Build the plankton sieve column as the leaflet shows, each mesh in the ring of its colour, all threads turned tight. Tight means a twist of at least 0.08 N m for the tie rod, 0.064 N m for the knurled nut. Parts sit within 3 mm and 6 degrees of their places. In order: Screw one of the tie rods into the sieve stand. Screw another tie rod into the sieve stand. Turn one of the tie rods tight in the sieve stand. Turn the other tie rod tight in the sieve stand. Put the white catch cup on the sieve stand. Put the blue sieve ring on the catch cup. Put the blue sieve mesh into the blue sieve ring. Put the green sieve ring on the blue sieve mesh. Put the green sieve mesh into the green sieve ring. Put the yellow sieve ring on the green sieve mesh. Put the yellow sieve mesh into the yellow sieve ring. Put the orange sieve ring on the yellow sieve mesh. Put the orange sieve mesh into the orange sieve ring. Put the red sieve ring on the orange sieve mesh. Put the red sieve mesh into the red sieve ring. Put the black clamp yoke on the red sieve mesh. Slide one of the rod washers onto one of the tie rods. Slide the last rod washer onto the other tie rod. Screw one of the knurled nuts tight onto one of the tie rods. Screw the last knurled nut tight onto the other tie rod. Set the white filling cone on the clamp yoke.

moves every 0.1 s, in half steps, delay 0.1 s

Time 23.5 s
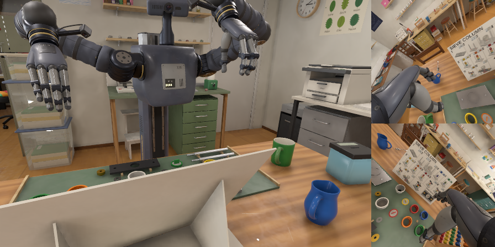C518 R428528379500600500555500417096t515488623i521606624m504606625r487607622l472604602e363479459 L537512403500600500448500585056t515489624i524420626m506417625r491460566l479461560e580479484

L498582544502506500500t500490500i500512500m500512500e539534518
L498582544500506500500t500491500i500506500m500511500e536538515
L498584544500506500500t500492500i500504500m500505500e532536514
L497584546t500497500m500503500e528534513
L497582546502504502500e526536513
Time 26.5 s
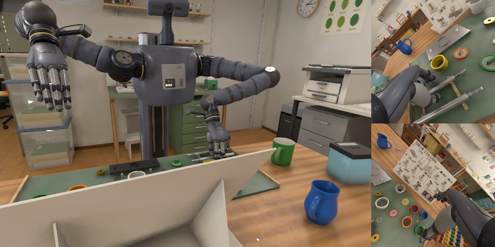C518 R428528379500600500555500417096t515488623i521606624m504606625r487607622l472604602e363480459 L534596444500600500464500593024t515473625i524434626m506433625r490460566l479461560e597522494

hold
L500500500t500494500i500505500m500505500
L500502500
Lt500495500i500506500m500505500
Lt500495500i500505500m500505500
Lt500497499i500502499m500502499l500500499
Lt501491497i499504498m500503498r500500498l500500498
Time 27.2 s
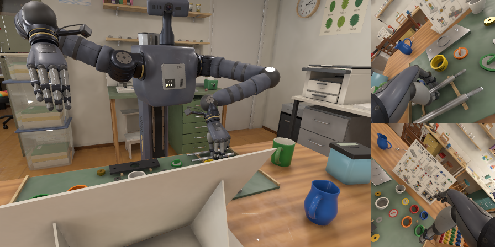C518 R428528379500600500555500417096t515488623i521606624m504606625r487607622l472604602e363480459 L534596444500600500464500593011t515467625i524440626m506440625r490460566l478461560e597522494

Lt501485495i499506498m500506497r500500497l501500497
Lt501485495i499507498r500500497
Lm500507497r500500497l501499497
L500496500i499508497r500500497
L500484500r500500497l500500498
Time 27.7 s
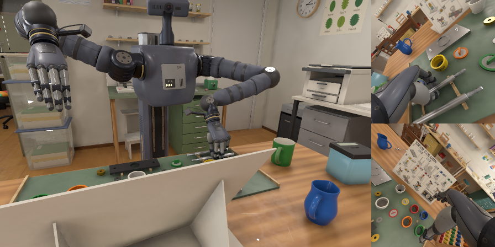C518 R428528379500600500555500417096t515488623i521606624m504606625r487607622l472604602e363480459 L534596444500600500464500593009t515465624i524441625m507440625r490460562l479460555e597522494

L500472498499500504500r500500497l500500498
L499462494495496513500e513478517
L496458489491494525500i498507498r500499497l500499498
L494456478488494530500
L489460470485492534500
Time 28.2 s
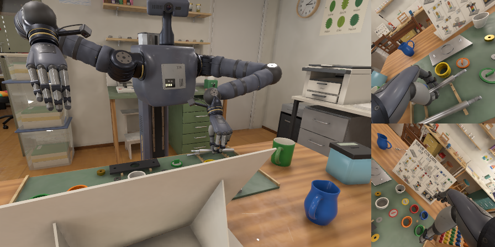C518 R428528379500600500555500417096t515488623i521606624m504606625r487607622l472604602e363480459 L533585441484599493460500592009t515465624i524441625m507440625r491459557l479459552e602518501

L484464464485492534500r499499499l500499498
L483468462485492534500
L483470462483492534500e508518520
L483472462482492533500t502486495r500498499e507522518
L483474460482492533500e500532512
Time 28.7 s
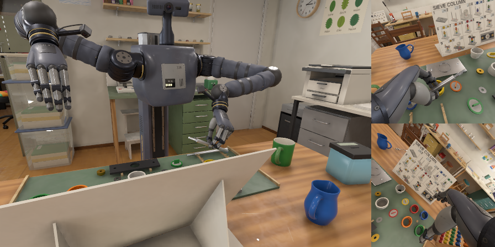C518 R428528379500600500555500417096t515488623i521606624m504606625r487607622l472604602e363480459 L527576429455586477453500588009t515465624i523441625m507440625r490458556l478458551e604523507

L482476458482492533500e498538510
L480478457482492533500e495542507
L480480457482492533500e489550504
L478484457480492531500e484558501
L478488457480492531500e478564500
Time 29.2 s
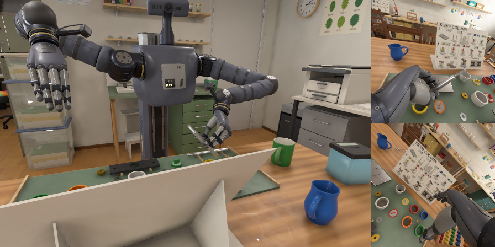C518 R428528379500600500555500417096t515488623i521606624m504606625r487607622l472604602e363480459 L520569417434563459447500585009t515465624i523441625m507440625r490457556l478458550e602536508

L478490455480492531500e471570501
L476492455478492530500e464576499
L474496452478490530500e454582497
L474500452478490532500e443588499
L474504452478492530500
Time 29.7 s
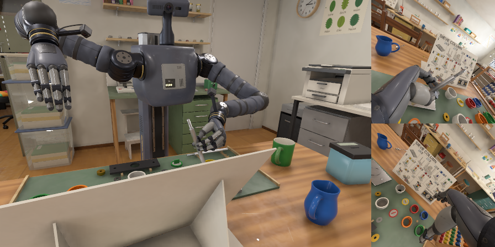C518 R428528379500600500555500417096t515488623i521606624m504606625r487607622l472604602e363480459 L513567403424532444441500580009t515465624i523441625m507440625r490457556l478458550e591556507

L472508454476492528500e412602512
L475508459479492527500e397604517
L480510466481492523500e399584518
L486510475487494516500e420556511
L491512484492496511500e443536510
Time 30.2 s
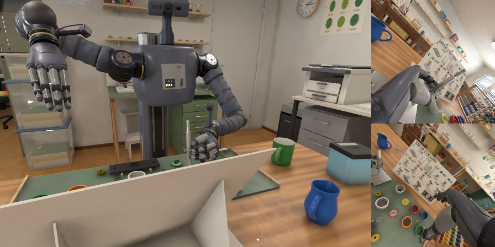C518 R428528379500600500555500417096t515488623i521606624m504606625r487607622l472604602e363479459 L508568392423504436436500577009t515465624i523441625m507440625r490457556l478458550e567579510

L497510493
L500508500497498504500
L500504500
hold
hold
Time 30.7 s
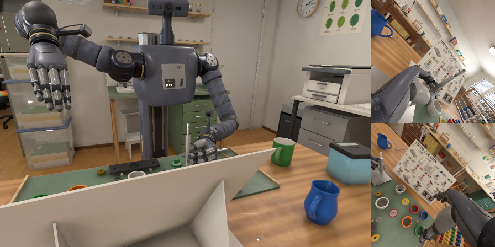C518 R428528379500600500555500417096t515488623i521606624m504606625r487607622l472604602e363480459 L507570391424500435435500576009t515465624i523441625m507440625r490457556l478458550e562582511

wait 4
L498500500
L496500499
hold
hold
L500500500
hold
hold
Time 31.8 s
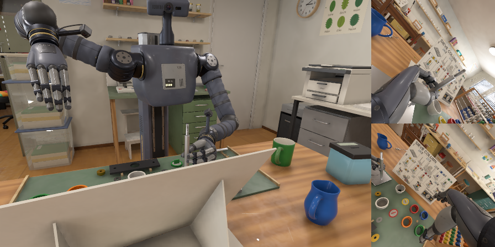C518 R428528379500600500555500417096t515488623i521606624m504606625r487607622l472604602e363480459 L507570390424500435435500576009t515465624i523441625m507440625r490457556l478458550e561582511

hold
hold
L500502500
L500504500
L500508500
L500510500
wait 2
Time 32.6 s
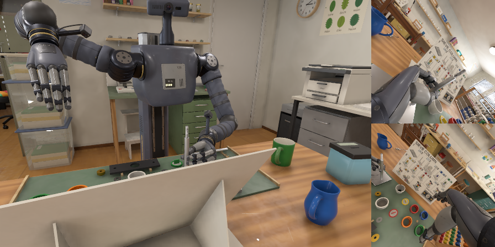C518 R428528379500600500555500417096t515488623i521606624m504606625r487607622l472604602e363480459 L507572390424500435435500576009t515465624i523441625m507440625r490457556l478458550e560583512

hold
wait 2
L500506500
L500514502
L500510502
hold
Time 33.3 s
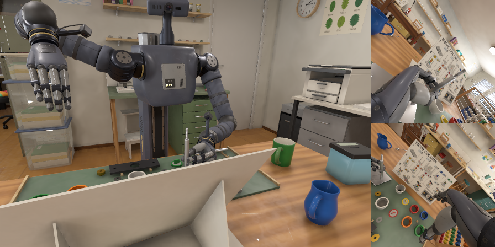C518 R428528379500600500555500417096t515488623i521606624m504606625r487607622l472604602e363480459 L507573390424500435435500576009t515464624i523440625m507440625r490457556l478458550e559584512

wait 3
Lt501493498i500504499m499504499
Lt500501500i500501500m500501500
L498498500t500502500i500499500m500499500
L500498502t500503500i499497500m500497500
L508500510t500503500i500496500m500496500
L521502518500500498500t500505500i500495499m500495499r500501502l500501501
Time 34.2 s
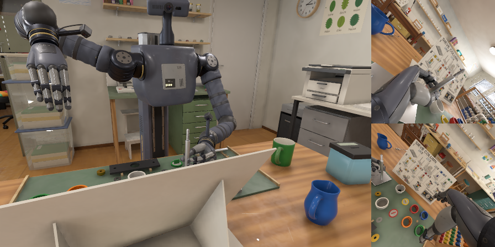C518 R428528379500600500555500417096t515488623i521606624m504606625r487607622l472604602e363480459 L507573391424500435435500576016t515468624i523437626m507436625r490457556l478458550e559584513

L529502530505502493500m500497499r500504504l501502505
L529502540511504486500t500503500i500498500m500499500r500501505l500501504
L524502543516506479500r500501503l501502504
L518504546521508475500t500501501r500499504l500501504
L516506546522508472500l501501504
